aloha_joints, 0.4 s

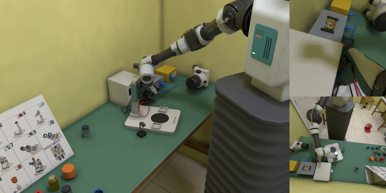R joints -13 58 50 -136 57 -35, 195 -687 743, 43 -22 -88, -88 -34 -34, 0, tips 14 38 106, 18 57 108, 7 45 62, -10 43 56, -22 42 51. Torso joints 419. Base. Camera 705 592 1570, -33 -80 -51, -92 40 -4
[-0.227, 1.010, 0.871, -2.372, 0.998, -0.605, 0.00, 0.014, 0.038, 0.106, 0.018, 0.057, 0.108, 0.007, 0.045, 0.062, -0.010, 0.043, 0.056, -0.022, 0.042, 0.051, 0.419, 0.000, 0.000, 0.000]

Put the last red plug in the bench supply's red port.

[-0.187, 1.004, 0.822, -2.381, 0.988, -0.646, 0.00, 0.022, 0.064, 0.085, 0.025, 0.031, 0.087, 0.007, 0.045, 0.062, -0.010, 0.043, 0.056, -0.022, 0.042, 0.051, 0.419, 0.000, 0.000, 0.000]
